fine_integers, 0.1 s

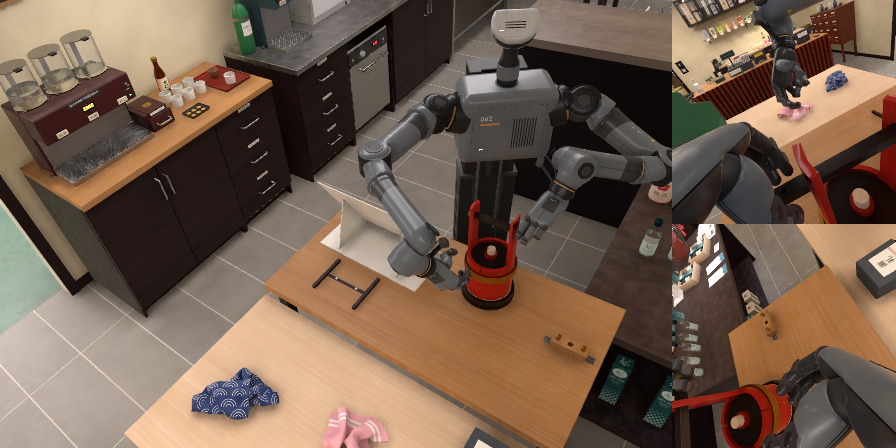R 555 -198 307, -82 45 -35, 54 40 -74, 43, tips 17 17 123, 26 76 125, 6 77 125, -13 40 67. L 457 -2 310, -13 -21 -97, -80 60 -2, 32, tips 17 -22 123, 26 -71 125, 6 -70 124, -13 -41 63. Base. Camera 1499 -364 1361, -73 -11 -68, -4 99 -12
55540,-19783,30694,-12629,-14762,2774,4255,1680,1721,12308,2619,7602,12470,560,7650,12457,-1310,4026,6676,45657,-187,31022,13082,-26081,1946,3169,1683,-2249,12333,2570,-7087,12485,560,-7048,12442,-1321,-4059,6318,0,0,0

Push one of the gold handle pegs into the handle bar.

55543,-19773,30697,-12635,-14765,2776,4301,1690,1730,12310,2612,7571,12469,560,7640,12456,-1312,4026,6686,45659,-186,31020,13083,-26080,1944,3177,1718,-2278,12332,2583,-7162,12461,560,-7090,12450,-1333,-4017,6589,1,3,-2
